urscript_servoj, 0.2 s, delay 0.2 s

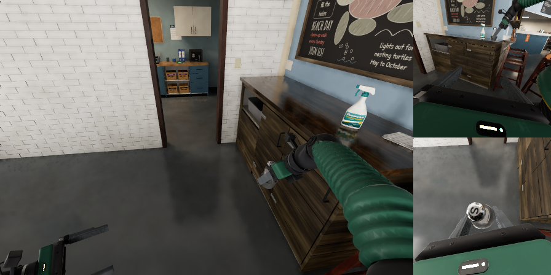R joints -4 14 -20 88 29 56 130, 595 -228 428, 48 21 -85, 41 -91 1, 57. L joints 73 27 17 121 58 89 23, 386 291 356, 51 -84 -19, -86 -49 -15, 110. Torso joints 643. Base. Head 0 31. Camera 122 1 894, 85 0 -52, 0 -100 0
servoj([-0.0701, 0.2433, -0.3441, 1.5361, 0.5045, 0.9752, 2.2655]) # right
rq_move(123) # right
servoj([1.2775, 0.4714, 0.2956, 2.1146, 1.0071, 1.5563, 0.4083]) # left
rq_move(0) # left
set_torso([0.643])
set_base([0.000, 0.000, 0.0000])
set_head([-0.0013, 0.5492])

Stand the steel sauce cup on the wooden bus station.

servoj([-0.0699, 0.2437, -0.3442, 1.5351, 0.5047, 0.9759, 2.2656]) # right
rq_move(134) # right
set_base([0.132, -0.004, -0.0188])
set_head([-0.0031, 0.5514])
